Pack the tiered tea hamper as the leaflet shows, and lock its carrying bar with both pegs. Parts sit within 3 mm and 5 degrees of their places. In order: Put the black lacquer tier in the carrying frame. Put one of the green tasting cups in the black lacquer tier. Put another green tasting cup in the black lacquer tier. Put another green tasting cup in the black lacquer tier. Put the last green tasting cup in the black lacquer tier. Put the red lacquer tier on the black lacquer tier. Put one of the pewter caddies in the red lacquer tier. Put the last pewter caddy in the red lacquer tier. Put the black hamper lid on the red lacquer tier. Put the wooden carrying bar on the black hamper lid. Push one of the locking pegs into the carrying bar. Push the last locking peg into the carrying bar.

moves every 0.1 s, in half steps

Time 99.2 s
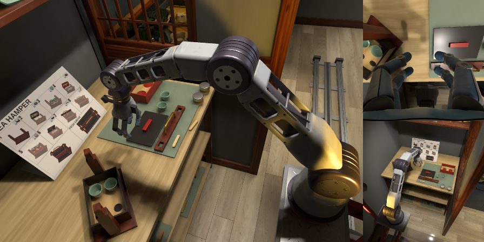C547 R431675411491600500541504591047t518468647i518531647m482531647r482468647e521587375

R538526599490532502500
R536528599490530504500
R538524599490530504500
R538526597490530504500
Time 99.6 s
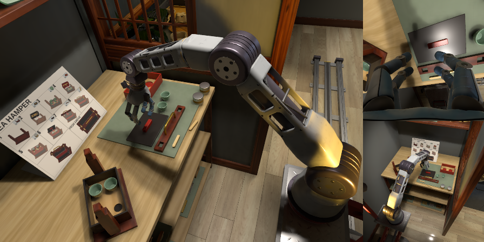C547 R439681433487599495561512579047t518468647i518531647m482531647r482468647e524590387

R538526599490530504500
R538526599492530502500
R538528599492530502500
R538526597490530504500
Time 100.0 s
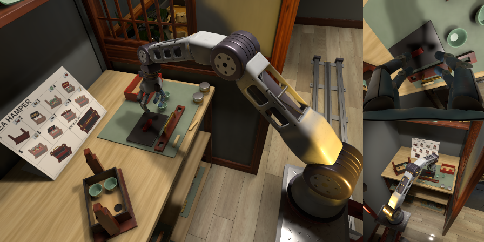C547 R447686454484598491576519562047t518468647i518531647m482531647r482468647e526597400

R536528595490528504500
R534532585492524502500
R523536560496516502500
R511536532498508502500
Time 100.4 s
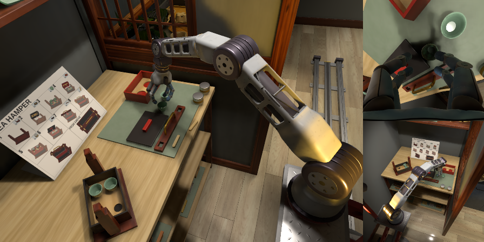C547 R454693472479597488585524546047t518468647i518531647m482531647r482468647e529607412

R504526510
hold
hold
hold
hold
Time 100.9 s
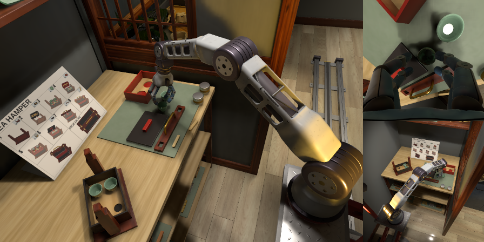C547 R455696473479597488586524545047t518468647i518531647m482531647r482468647e529608413

hold
hold
R498518500500502498500
R498538500
R500544500
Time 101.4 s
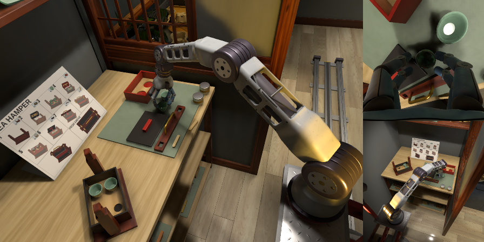C547 R455702473480597488586523544047t518468647i518531647m482531647r482468647e528610414

R500534500
R500522500
hold
hold
R500500500
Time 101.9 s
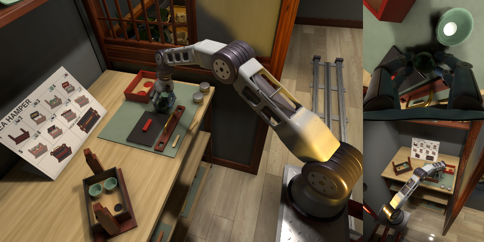C547 R455705473480597488586524544046t518468647i518531647m482531647r482468647e527612415

Rt500503500i500497500m500498500r500502500
Rt500506500i500494500m500495500r500506500
hold
Rt500506500i500494500m500495500r500506500
Rt500506500i500494500m500495500r500506500
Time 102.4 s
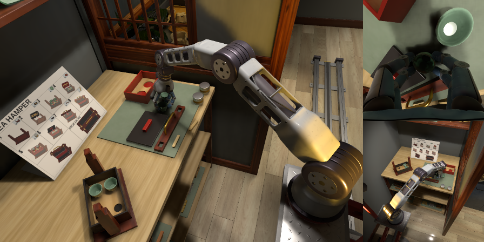C547 R455705473480597488586524544033t518475647i518525647m482526647r482475647e527612414

Rt500506500i500494500m500495500r500506500
Rt500501500i500499500m500495500r500502500
Rt500504498i500495498m500497499r500504498
Rt500506498i500492497m500495498r500506498
hold
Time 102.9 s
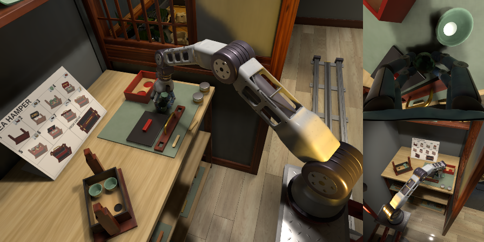C547 R455705473480597488586523544030t518477647i518524647m482524647r482477647e527612414

R500496500t500505499i500493498
R500474498
R498450490500498500500
R489446460500488500500
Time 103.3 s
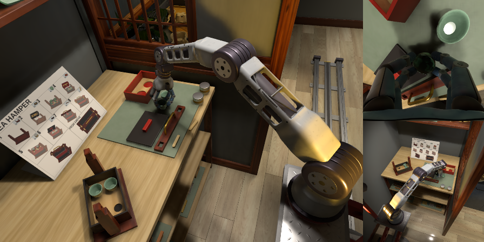C547 R454699471480597488586524546030t518478647i518523647m482524646r482477647e528607411

R478456426500476500500
R474470407500470500500
R474480403500470500500
R474486401500468500500
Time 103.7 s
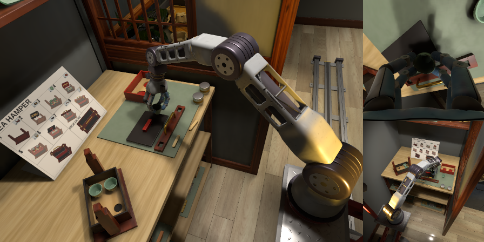C547 R450693454482597485576524561029t518478647i518523647m482524646r482477647e527600403

R472486399500468500500
R472488399500468500500
R474488399500468498500
R474486401500466498500
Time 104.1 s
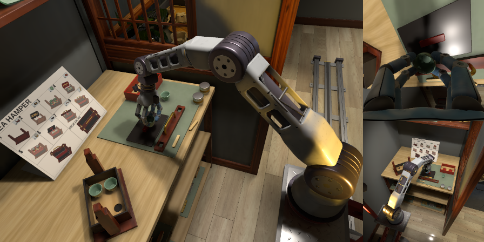C547 R444690432487597482559523578029t518478647i518523647m482524646r482477647e524593392

R472486401498466500500
R470486401498468500500
R470488401500468500500
R470488401500468500500
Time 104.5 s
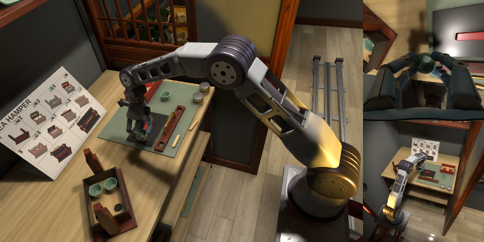C547 R438687410492597479537523590029t518478647i518523647m482524646r482477647e521590382

R470488401498468500500
R468490401498468500500
R466490401500468500500
R464490401500468500500
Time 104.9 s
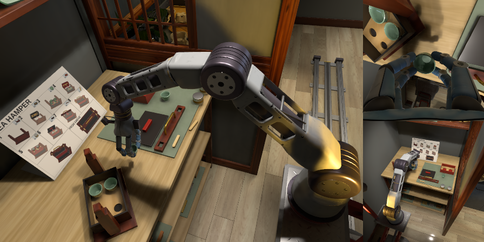C547 R431685388498597477515523596029t518478647i518523647m482524646r482477647e516590372

R462490403500470500500
R460492405500470500500
R454494405500468500500
R450496407498468500500
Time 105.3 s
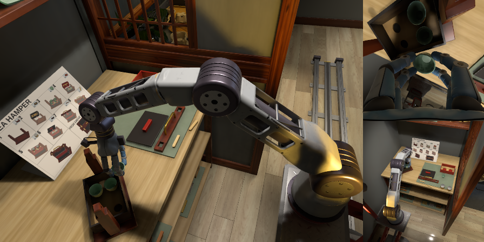C547 R422683367503597478492522597029t518478647i518523647m482524646r482477647e510595362

R446500409498468500500
R444502411500470500500
R446508415500472500500
R460526431500478500500
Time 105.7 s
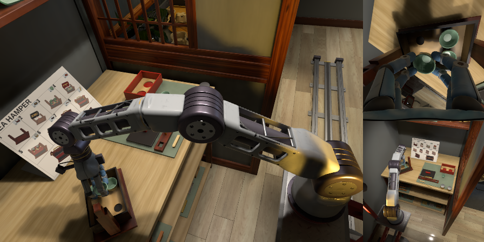C547 R411683348508597479470523593029t518478647i518523647m482524646r482477647e499608352

R475546451500486500500
R489550472498492500500
R498544486
R500524494
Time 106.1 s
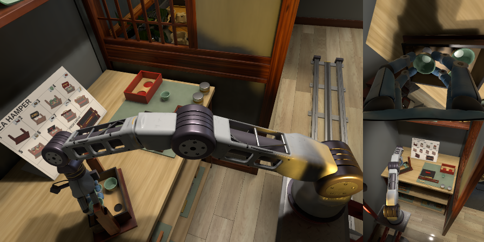C547 R408693340510597479463523590029t518478647i518523647m482524646r482477647e495616349

R500510498
hold
hold
R500498500
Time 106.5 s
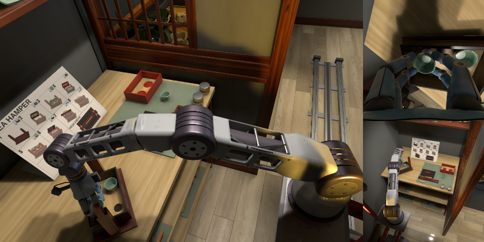C547 R408694340510597479463523590029t518478647i518523647m482524646r482477647e495617349

hold
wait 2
R500514496500502502500
R500526494
R500528494
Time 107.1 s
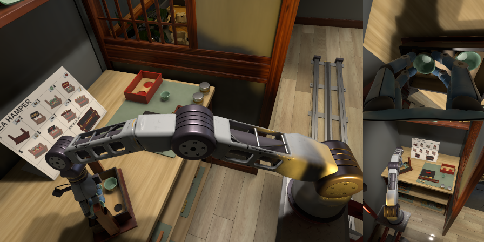C547 R408697339509597479464523590029t518478647i518523647m482524646r482477647e495616348

R500524496
R500520498
R500518500
hold
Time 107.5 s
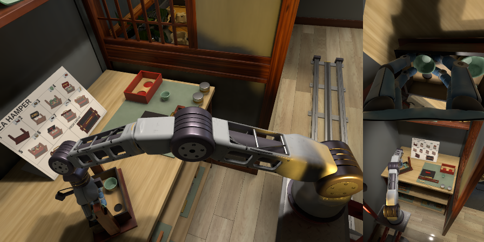C547 R408702339509597479464523590029t518478647i518523647m482524646r482477647e494618348

hold
R500500500
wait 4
Rt500502499i500497499m500497499r500503499
Rt500500499i500499500m500499500r500501500
Rt500499500i500501500m500501500r500499500
Rr500499500
Rt500499500i500501500m500501500r500499500
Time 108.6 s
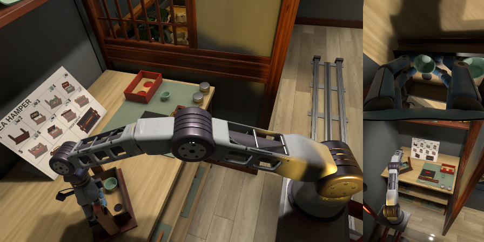C547 R408702339509597479464523590033t518476647i518525647m482525646r482476647e494618348

Rt500499500i500501500m500502500r500498500
Rt500494500i500505500m500506500r500495500
Rt500492500i500508500m500508500r500493500
Rt500494500i500506500m500506500
Rm500502500
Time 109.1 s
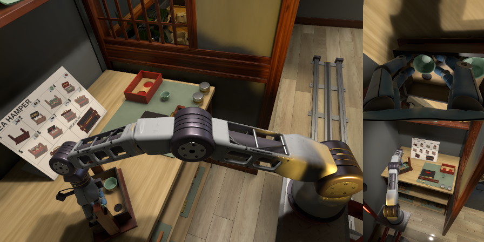C547 R408702339509597479464523590046t518469647i518531647m482532647r482471647e494618348

Rm500499500r500497500
Rm500499500r500497500
R500486500
R500460502502500500500r500497500
R500436514502502500500i500499500r500499500
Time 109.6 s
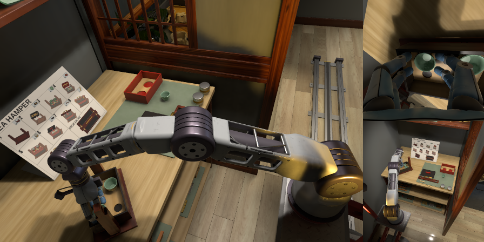C547 R408698339509597479464523590047t518468647i518532647m482532647r482468647e495617348

R505424536500506500500
R517432562500514500500r500501500
R534456581500524500500
R546478595500532500500
